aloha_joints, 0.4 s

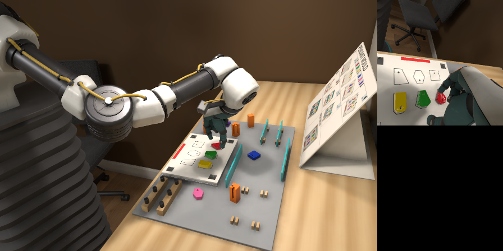R joints 14 55 76 89 -91 -81, 389 -489 88, -1 -1 -100, 30 95 -1, 29, tips 15 17 124, 15 77 125, 6 44 74, -10 40 66, -21 39 60. Torso joints 440. Base. Camera -175 -955 559, 61 62 -49, 67 -74 -10
[0.252, 0.966, 1.330, 1.557, -1.595, -1.416, 0.30, 0.015, 0.017, 0.124, 0.015, 0.077, 0.125, 0.006, 0.044, 0.074, -0.010, 0.040, 0.066, -0.021, 0.039, 0.060, 0.440, 0.000, 0.000, 0.000]

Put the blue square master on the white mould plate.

[0.090, 1.041, 1.428, 1.419, -1.062, -0.683, 0.30, 0.015, 0.017, 0.124, 0.015, 0.077, 0.125, 0.006, 0.043, 0.074, -0.010, 0.041, 0.065, -0.021, 0.039, 0.059, 0.440, 0.000, 0.000, 0.000]
